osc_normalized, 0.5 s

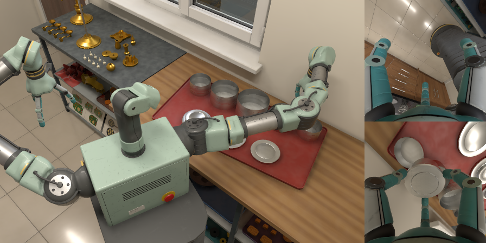R 113 -787 982, 0 1 -100, 65 76 1, 82, tips 0 -50 146, 41 24 146, -43 24 146. L 412 185 1117, 0 0 -100, 0 -100 0, 142, tips 0 82 147, 71 -41 147, -71 -41 147. Base. Camera -542 122 1919, 61 -30 -73, -44 -90 0

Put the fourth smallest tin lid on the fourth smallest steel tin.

[-0.216, -0.215, -0.244, 0.000, 0.000, 0.000, 0.06, 0.000, 0.000, 0.000, 0.000, 0.000, 0.000, 0.000, 0.000, 0.000, 0.000, 0.000, 0.000, 0.000, 0.000, 0.000, -1.00, 0.000, 0.000, 0.000, 0.000, 0.000, 0.000, 0.000, 0.000, 0.000, 0.000, 0.000, 0.000]
